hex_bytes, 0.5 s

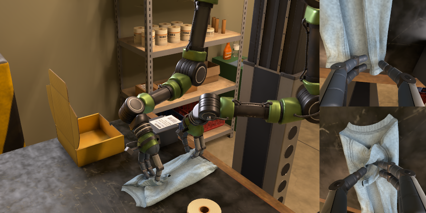R -23 723 942, 14 97 -19, -59 24 77, 26, tips 0 -22 146, 12 21 147, -12 21 147. L 121 728 1094, -2 100 3, -61 -3 79, 24, tips 0 21 146, 12 -20 147, -12 -20 146. Base. Camera 1612, 0 44 90, 100 0 0

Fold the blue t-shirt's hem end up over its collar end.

805695859800800800CC080080080080080080080080080080972D81F8CB805801CE9800800800800800800800800800800800800
